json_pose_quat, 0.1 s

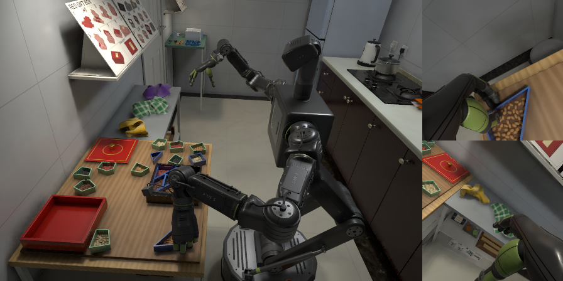R 422 -413 241, 0 0 -100, 100 0 0, 96, tips 15 -12 123, 21 106 124, 4 106 125, -13 107 122, -28 104 102. L 433 439 48, 3 -22 -97, 17 -96 22, 14, tips 15 -32 124, 24 -61 125, 6 -61 125, -10 -40 66, -22 -40 59. Base. Camera 344 1011 798, 1 -84 -54, -100 -4 4
{"right": {"position": [0.422, -0.413, 0.241], "rotation": [0.001, -0.707, -0.707, 0.000], "gripper": 0.096, "thumb": [0.015, -0.012, 0.123], "index": [0.021, 0.106, 0.124], "middle": [0.004, 0.106, 0.125], "ring": [-0.013, 0.107, 0.122], "little": [-0.028, 0.104, 0.102]}, "left": {"position": [0.433, 0.439, 0.048], "rotation": [0.112, 0.990, 0.087, 0.005], "gripper": 0.014, "thumb": [0.015, -0.032, 0.124], "index": [0.024, -0.061, 0.125], "middle": [0.006, -0.061, 0.125], "ring": [-0.010, -0.040, 0.066], "little": [-0.022, -0.040, 0.059]}, "base": [0.000, 0.000, 0.000]}

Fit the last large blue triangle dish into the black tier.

{"right": {"position": [0.422, -0.412, 0.241]}, "left": {"position": [0.434, 0.439, 0.043], "rotation": [0.112, 0.990, 0.086, 0.005], "middle": [0.006, -0.062, 0.125], "little": [-0.021, -0.039, 0.059]}}
